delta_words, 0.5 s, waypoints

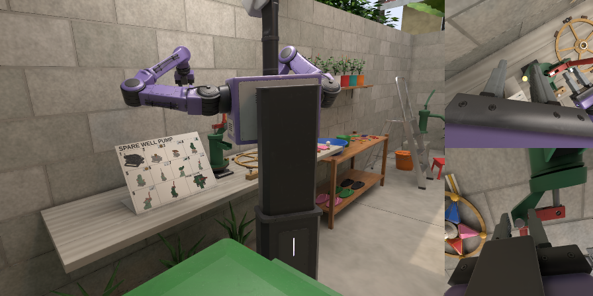R 25 214 1415, -63 27 73, -76 -1 -65, 31. L -189 23 1379, -2 86 51, 100 0 3, 40. Base. Camera 1282, -1 23 97, 100 5 0

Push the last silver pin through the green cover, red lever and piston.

R right 51 down 22 near 51 tipnear 20 cw 22 tipright 10 open 5 L right 0 B500500500
